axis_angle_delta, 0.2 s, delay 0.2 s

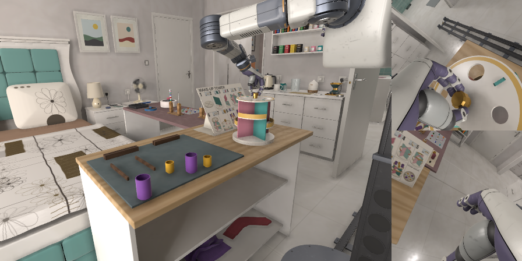R 371 -389 542, 0 0 -100, 100 0 0, 96, tips 15 -12 123, 21 106 124, 4 106 125, -13 107 122, -28 104 102. L 506 21 249, 0 0 -100, 17 99 0, 22, tips 15 -29 124, 24 -66 125, 6 -66 124, -10 -41 62, -21 -39 56. Base. Camera -324 876 403, 82 -49 -29, -51 -86 -3

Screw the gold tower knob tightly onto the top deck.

right position: -0.1 0.0 0.0
left position: -0.1 -0.1 0.0; rotation: 0.00 -0.01 -1.00 10.2; gripper: 0.7; thumb: 0.3 -1.8 -0.5; index: -0.1 0.8 -0.2; middle: 0.0 0.7 -0.3; ring: 0.0 0.0 -0.4; little: 0.0 0.0 -0.2
base: 0.0 0.0 0.0
